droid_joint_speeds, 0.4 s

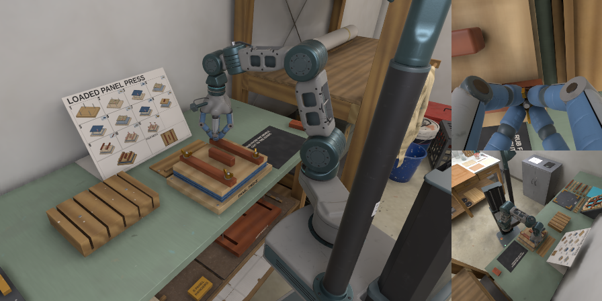R joints 25 -50 13 95 0 72 62, 554 87 107, 0 0 -100, 80 -60 0, 12, tips 0 -15 156, 15 0 156, 0 15 156, -15 0 157. Torso joints 545. Base. Camera -270 623 666, 69 -49 -54, -56 -82 2

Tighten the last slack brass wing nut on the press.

[-0.01, 0.03, -0.01, 0.01, -0.05, -0.01, 0.17, 1.00, 0.000, 0.000, 0.000, 0.000, 0.000, 0.000, 0.000, 0.000, 0.000, 0.000, 0.000, 0.000, 0.000, 0.000, 0.000, 0.000]
